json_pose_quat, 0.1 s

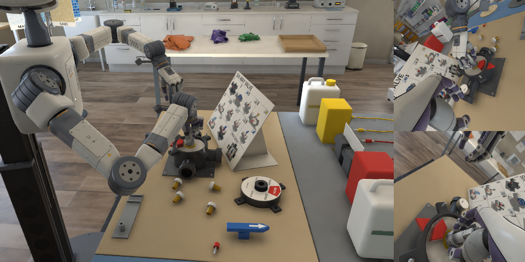R 526 -55 929, 4 -2 -100, 34 94 -1, 34, tips 16 20 125, 24 69 126, 6 69 126, -10 43 56, -22 41 51. L 480 142 1022, 0 0 -100, -57 82 0, 35, tips 15 -22 124, 23 -71 125, 7 -72 125, -10 -40 66, -21 -40 59. Base. Camera 358 -1137 1552, 16 87 -47, 98 -19 -2
{"right": {"position": [0.526, -0.055, 0.929], "rotation": [0.021, 0.171, 0.985, -0.007], "gripper": 0.034, "thumb": [0.016, 0.020, 0.125], "index": [0.024, 0.069, 0.126], "middle": [0.006, 0.069, 0.126], "ring": [-0.010, 0.043, 0.056], "little": [-0.022, 0.041, 0.051]}, "left": {"position": [0.480, 0.142, 1.022], "rotation": [0.000, 0.300, -0.954, -0.001], "gripper": 0.035, "thumb": [0.015, -0.022, 0.124], "index": [0.023, -0.071, 0.125], "middle": [0.007, -0.072, 0.125], "ring": [-0.010, -0.040, 0.066], "little": [-0.021, -0.040, 0.059]}, "base": [0.000, 0.000, 0.000]}

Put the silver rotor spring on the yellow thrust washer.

{"right": {"position": [0.526, -0.054, 0.929], "gripper": 0.049, "thumb": [0.015, 0.013, 0.125], "index": [0.024, 0.078, 0.126], "middle": [0.006, 0.079, 0.126], "ring": [-0.010, 0.041, 0.059], "little": [-0.022, 0.040, 0.054]}, "left": {"index": [0.024, -0.072, 0.126]}}
